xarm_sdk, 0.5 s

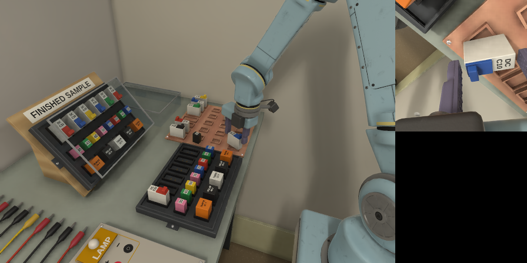R 366 -270 903, 0 0 -100, 88 -48 0, 56. Base. Camera 265 350 1351, 30 -77 -57, -93 -37 1
arm.set_servo_cartesian([365.6, -270.0, 902.6, 179.9, 0.1, 61.2])
arm.set_gripper_position(658)
base.move(0.0, 0.0, 0.0)

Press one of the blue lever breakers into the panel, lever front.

arm.set_servo_cartesian([370.8, -270.9, 894.3, 180.0, 0.1, 61.7])
arm.set_gripper_position(624)
